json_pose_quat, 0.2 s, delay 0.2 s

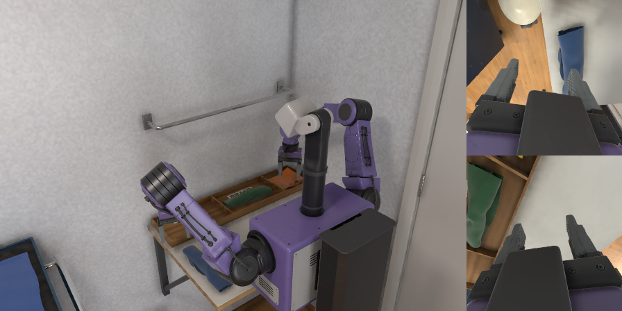R 498 -326 152, 0 0 -100, -76 -65 0, 66. L 452 248 125, 0 0 -100, -32 -95 0, 78. Base. Camera -599 695 1001, 74 -50 -45, -57 -82 -3
{"right": {"position": [0.498, -0.326, 0.152], "rotation": [0.001, 0.908, -0.420, 0.000], "gripper": 0.066}, "left": {"position": [0.452, 0.248, 0.125], "rotation": [0.000, 0.987, -0.162, -0.001], "gripper": 0.078}, "base": [0.000, 0.000, 0.000]}

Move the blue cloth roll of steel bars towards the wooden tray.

{"left": {"position": [0.398, 0.202, 0.080], "rotation": [-0.001, 0.999, -0.041, -0.001]}}
